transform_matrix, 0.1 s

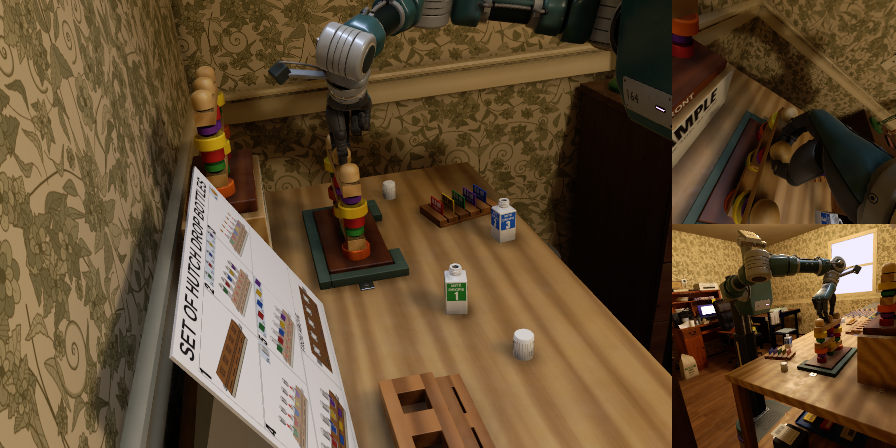R 586 -106 178, 3 1 -100, -11 -99 -2, 24, tips 15 27 124, 24 66 125, 6 66 124, -10 43 56, -22 42 50. Base. Camera 712 920 572, -9 -89 -45, -98 15 -10
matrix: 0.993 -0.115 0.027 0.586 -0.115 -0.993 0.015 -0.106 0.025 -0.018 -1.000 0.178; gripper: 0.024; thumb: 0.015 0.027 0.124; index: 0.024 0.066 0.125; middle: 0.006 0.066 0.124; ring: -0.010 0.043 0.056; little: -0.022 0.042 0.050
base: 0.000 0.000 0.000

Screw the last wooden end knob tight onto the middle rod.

matrix: 0.878 -0.478 0.029 0.587 -0.479 -0.878 0.005 -0.105 0.023 -0.018 -1.000 0.180; gripper: 0.009; thumb: 0.019 0.044 0.119; index: 0.023 0.058 0.122; middle: 0.006 0.061 0.122; ring: -0.011 0.042 0.057
